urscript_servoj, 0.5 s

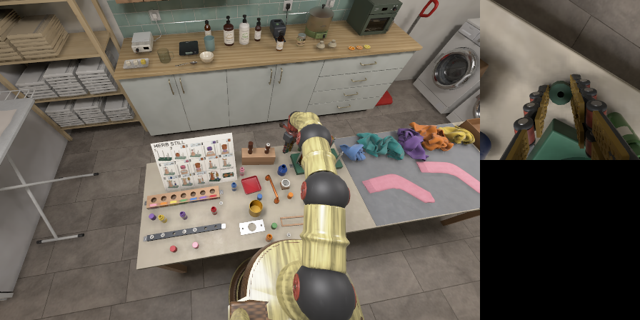R joints 10 75 18 38 0 48 130, 797 -140 825, -1 -1 -100, 65 -76 0, 27. Torso joints 417. Base. Camera 53 187 1894, 53 -2 -85, -3 -100 0
servoj([0.1793, 1.3086, 0.3176, 0.6711, -0.0075, 0.8411, 2.2630])
rq_move(203)
set_torso([0.417])
set_base([0.000, 0.000, 0.0000])

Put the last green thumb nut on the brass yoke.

servoj([0.2219, 1.1208, 0.3481, 0.7929, -0.0034, 0.8755, 2.1638])
rq_move(224)
